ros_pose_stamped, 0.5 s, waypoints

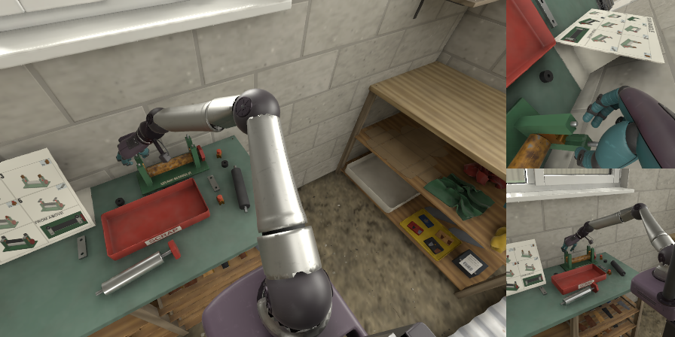R 718 212 148, 47 3 -88, -2 100 3, 35, tips 15 21 124, 24 72 125, 6 72 125, -10 40 66, -21 39 59. Base. Camera 11 118 803, 55 -30 -78, -47 -88 0
pose: {position: {x: 0.7179, y: 0.2116, z: 0.1480}, orientation: {x: -0.005, y: 0.970, z: 0.016, w: 0.243}}
gripper: {position: 0.0353}
thumb: {thumb_x: 0.0149, thumb_y: 0.0214, thumb_z: 0.1243}
index: {index_x: 0.0237, index_y: 0.0716, index_z: 0.1254}
middle: {middle_x: 0.0061, middle_y: 0.0718, middle_z: 0.1252}
ring: {ring_x: -0.0100, ring_y: 0.0405, ring_z: 0.0664}
little: {little_x: -0.0210, little_y: 0.0390, little_z: 0.0592}
base: {forward: 0.0000, left: 0.0000, turn_left: 0.000}

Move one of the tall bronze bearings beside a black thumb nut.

pose: {position: {x: 0.7180, y: 0.2118, z: 0.0899}, orientation: {x: -0.005, y: 0.970, z: 0.016, w: 0.242}}
gripper: {position: 0.0335}
thumb: {thumb_x: 0.0150, thumb_y: 0.0222, thumb_z: 0.1248}
index: {index_x: 0.0237, index_y: 0.0712, index_z: 0.1259}
middle: {middle_x: 0.0061, middle_y: 0.0716, middle_z: 0.1257}
ring: {ring_x: -0.0101, ring_y: 0.0404, ring_z: 0.0659}
little: {little_x: -0.0206, little_y: 0.0391, little_z: 0.0593}
